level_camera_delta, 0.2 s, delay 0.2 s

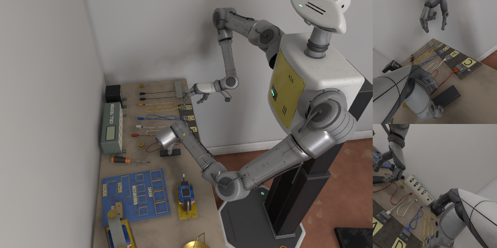R 32 976 1146, -52 84 14, -85 -50 -16, 71, tips 12 8 134, 25 94 136, 7 94 136, -11 44 72. L -82 1065 888, 0 100 2, 12 2 -99, 44, tips 14 -21 134, 26 -81 136, 6 -81 135, -10 -43 71. Base. Camera 1109, 0 71 70, 100 0 0

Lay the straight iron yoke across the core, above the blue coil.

R500500500t500499500m500500500r500500500 L499527500500500500499t500500500i500500500m500500500r500500500 B500500500
